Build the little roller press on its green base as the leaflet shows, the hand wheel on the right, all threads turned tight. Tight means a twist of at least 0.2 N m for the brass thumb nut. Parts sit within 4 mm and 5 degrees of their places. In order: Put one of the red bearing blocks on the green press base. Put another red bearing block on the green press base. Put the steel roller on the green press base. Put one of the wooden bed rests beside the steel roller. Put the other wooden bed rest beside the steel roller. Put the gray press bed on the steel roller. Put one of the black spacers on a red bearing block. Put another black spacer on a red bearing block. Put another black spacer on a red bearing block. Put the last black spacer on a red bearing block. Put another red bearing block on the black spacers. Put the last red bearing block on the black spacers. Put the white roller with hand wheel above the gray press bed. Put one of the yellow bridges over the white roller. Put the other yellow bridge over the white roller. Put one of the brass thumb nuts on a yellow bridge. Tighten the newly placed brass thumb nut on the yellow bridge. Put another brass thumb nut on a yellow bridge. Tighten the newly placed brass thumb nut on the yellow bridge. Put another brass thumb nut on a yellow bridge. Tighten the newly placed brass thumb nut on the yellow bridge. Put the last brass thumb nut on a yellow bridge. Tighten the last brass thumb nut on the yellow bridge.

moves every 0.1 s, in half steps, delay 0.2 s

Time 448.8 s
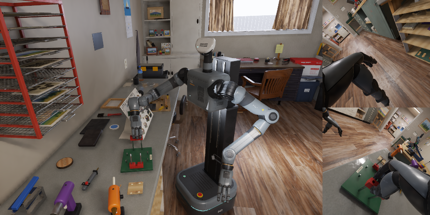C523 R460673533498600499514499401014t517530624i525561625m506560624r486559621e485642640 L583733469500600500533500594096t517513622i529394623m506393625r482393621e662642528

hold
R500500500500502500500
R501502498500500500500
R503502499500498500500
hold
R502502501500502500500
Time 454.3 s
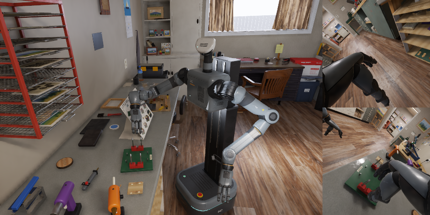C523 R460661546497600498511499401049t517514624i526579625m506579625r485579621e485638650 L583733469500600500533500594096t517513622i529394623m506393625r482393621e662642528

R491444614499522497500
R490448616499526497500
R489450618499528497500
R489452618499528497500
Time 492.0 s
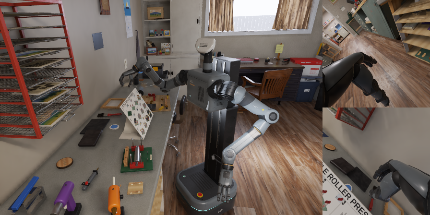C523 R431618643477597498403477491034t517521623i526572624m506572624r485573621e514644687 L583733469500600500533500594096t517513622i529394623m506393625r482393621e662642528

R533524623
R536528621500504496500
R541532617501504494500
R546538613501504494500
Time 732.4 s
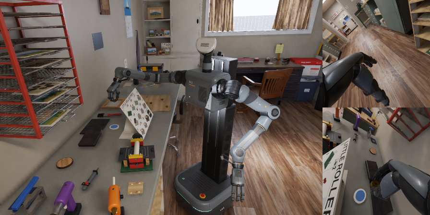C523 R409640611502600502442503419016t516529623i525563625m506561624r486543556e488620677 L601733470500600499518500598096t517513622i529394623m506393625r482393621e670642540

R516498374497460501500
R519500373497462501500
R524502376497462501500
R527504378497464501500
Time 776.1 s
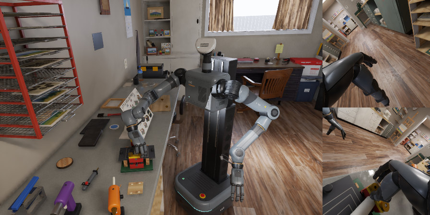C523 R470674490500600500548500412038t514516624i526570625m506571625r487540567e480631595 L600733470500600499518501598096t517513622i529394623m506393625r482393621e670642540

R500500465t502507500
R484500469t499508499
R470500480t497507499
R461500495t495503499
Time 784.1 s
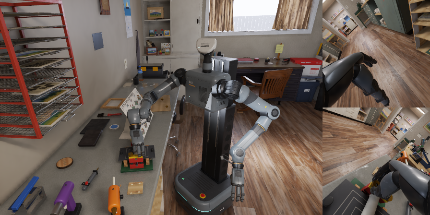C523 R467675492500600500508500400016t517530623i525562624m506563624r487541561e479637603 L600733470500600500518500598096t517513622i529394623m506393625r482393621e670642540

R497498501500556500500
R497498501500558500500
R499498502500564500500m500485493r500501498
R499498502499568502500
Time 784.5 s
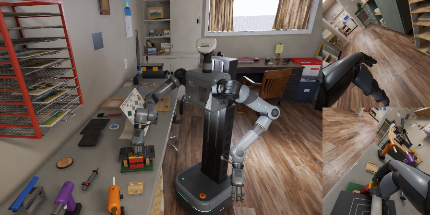C523 R467676492500600500466501406016t517530624i525562624m506563624r487541558e482641603 L601733469500600500518500598096t517513622i529394623m506393625r482393621e670642540

R499498502499568502500
R499498502500568500500
R497496501500570500500
R496496502500570500500
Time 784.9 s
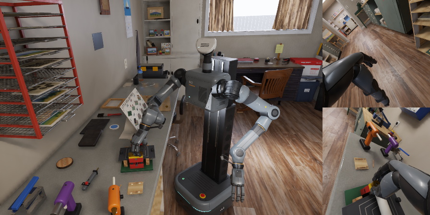C523 R467676491500600500424500435016t516530623i525562624m506564624r486542556e488645596 L601733469500600500518500598096t517513622i529394623m506393625r482393621e670642540

R498496503500568500500t504529489i499486495m500486494r500501500
R498496503500568500500t504530488
R498496503500566500500t504532487i499485494m500485493 L499498502
R498496503502550501500
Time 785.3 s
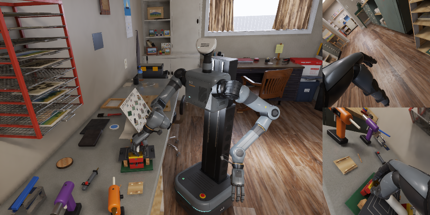C523 R466676491501600499402501482016t517530624i525562624m506564624r486543556e496644584 L601733469500600500518500598096t517513622i529394623m506393625r482393621e670642540

R501496503502522501500
hold
R501496503500500500500 L501498503
hold
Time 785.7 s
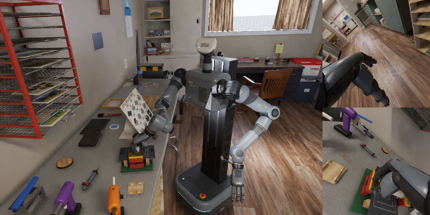C523 R466676491500600500401500511016t517530624i525562624m506564624r486543556e500641578 L600733469500600500518500598096t517513622i529394623m506393625r482393621e670642540

hold
R501498503500500500500
hold
hold
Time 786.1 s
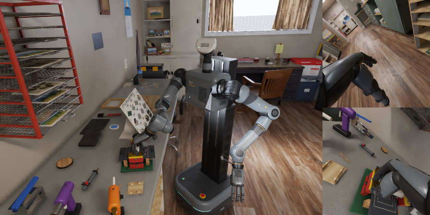C523 R466676491500600500401500512016t517530624i525562624m506564624r486543556e501641578 L600733469500600500518500598096t517513622i529394623m506393625r482393621e670642540

hold
Rt502520493i499491497m500490496
Rt500503499i500498499m500498499
Rt500499500i500501500m500501500
Rt500499500i500501500m500501500
Rt500499500i500502500m500502500
Rt500499500i500502500m500502500
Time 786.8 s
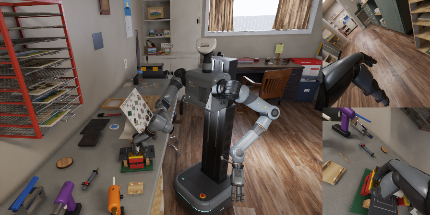C523 R466676491500600500401500512021t517527624i525564625m506565625r486543556e501641578 L600733470500600500518500598096t517513622i529394623m506393625r482393621e670642540

Rt500494500i501506500m500506500r500499503
Rm500504500r500498506
Rt500496500r500497506
Rt500500499r500498506
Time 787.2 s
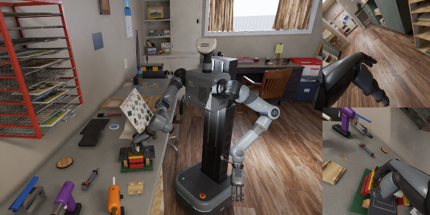C523 R466676492500600500401500512030t517523624i526569625m506570625r487542559e500641578 L600733470500600500518500598096t517513622i529394623m506393625r482393621e670642540

Rt500501500r500499505
R503496499500498500500
R503494499500484500500
R500498500500450500500
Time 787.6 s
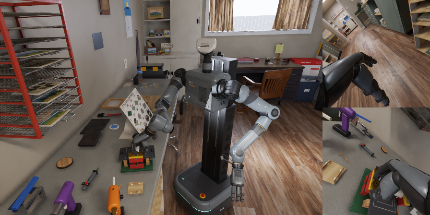C523 R467675491500600500400500509031t517523624i526570625m506570625r487540566e500641578 L600733470500600500518500598096t517513622i529394623m506393625r482393621e670642540

R499500502500420500500e438512570
R501502503500408500500
R502502504501408498500
R503502502501408498500
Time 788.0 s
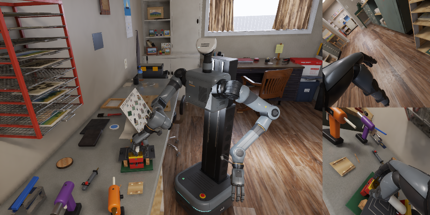C523 R467675491500600500412500452031t517523624i526570625m506570625r487540566e490644591 L600733470500600500518500598096t517513622i529394623m506393625r482393621e670642540

R502500501500408500500
R499500502498408499500
R499500502499408497500
R497498501500408500500
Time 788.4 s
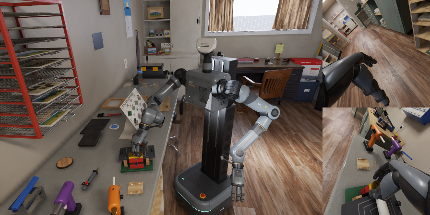C523 R467675492500600501463501407031t517523624i526570625m506570625r487540566e483642602 L600733470500600500518500598096t517513622i529394623m506393625r482393621e670642540

R497498501500408500500
R497500501499408497500
R498498499499422497500
R501496498498458499500
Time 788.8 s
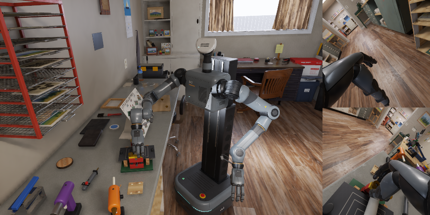C523 R467675492500600500531500405031t517523624i526570625m506570625r487540566e478634601 L600733470500600500518500598096t517513622i529394623m506393625r482393621e670642540

hold
hold
hold
R497500501t500505500i500496500m500495500
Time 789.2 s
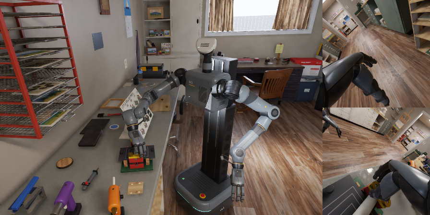C523 R467675491500600500541500409031t517523624i526570625m506570625r487540566e479632597 L601733470500600500518500598096t517513622i529394623m506393625r482393621e670642540

R496502502501502498500t500506500i500495500
R498502503501504498500t500506500i500495500m500494500
R498500503t500500499i500495500m500494500
R499500502500504500500t500499500i500495500m500499500
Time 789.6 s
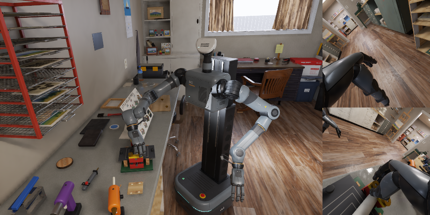C523 R467675492501600500540500408022t517527624i525566625m506566625r487540566e478632598 L600733470500600500518500598096t517513622i529394623m506393625r482393621e670642540

Ri499495500
R499500502502510501500t501510498i500496498m500494497
R499500502502530501500t502523493i499491496m500488495r500500497
R499500502500552500500t504532487i499486494m500483492
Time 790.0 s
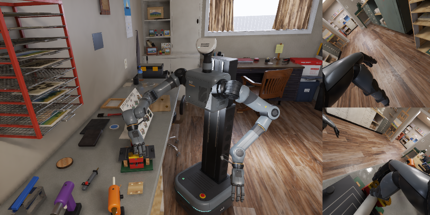C523 R467675492500600501533501406019t517528623i525563625m506565625r487540566e478632599 L601733470500600500518500598096t517513622i529394623m506393625r482393621e670642540

R500498500500564500500t503528490i499487496m500485494r500500497
R500498500500570500500t504530488i499486495m500484493r500500497
R500498500499572502500r500500497
R500498500499572502500r500500497
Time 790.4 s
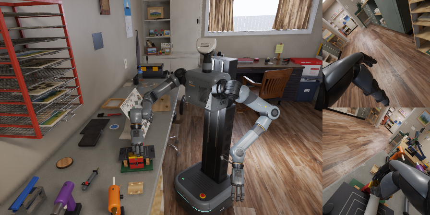C523 R466675492501600501491501400016t517531623i525563624m506564625r487540563e479637604 L601733470500600500518500598096t517513622i529394623m506393625r482393621e670642540

R500498500500574500500r500500497
R500498500500574500500
R500498500500574500500
R500496500500572500500r500501498
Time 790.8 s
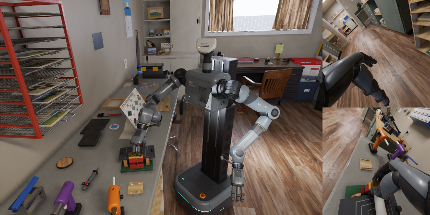C523 R466675492501600501439501421016t517531623i525563624m506564625r487540559e483642601 L600733470500600500518500598096t517513622i529394623m506393625r482393621e670642540

R497496501499572502500
R497496501499574502500
R497496501500574500500r500502499
R497496501502572501500
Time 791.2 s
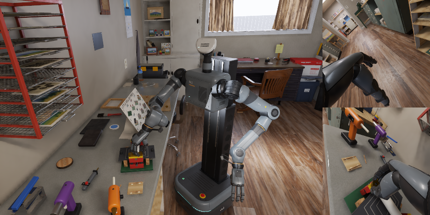C523 R466676491501600500404501472016t517531623i525563624m506564625r487541557e491644590 L601733469500600500518500598096t517513622i529394623m506393625r482393621e670642540

R499496502502570501500
R499496502499556502500
R499496502499530502500
hold
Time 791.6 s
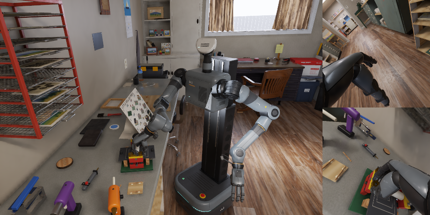C523 R466676491501600500402501517016t517531623i525563624m506564625r486543556e500640578 L601733469500600500518500598096t517513622i529394623m506393625r482393621e670642540

hold
R499498502500500500500
hold
hold
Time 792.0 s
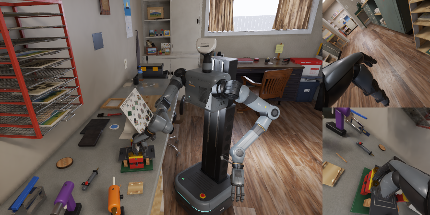C523 R466676491500600500402500520016t517531623i525563624m506564625r486543556e501639576 L600733469500600500518500598096t517513622i529394623m506393625r482393621e670642540

hold
R499500502500500500500
hold
hold
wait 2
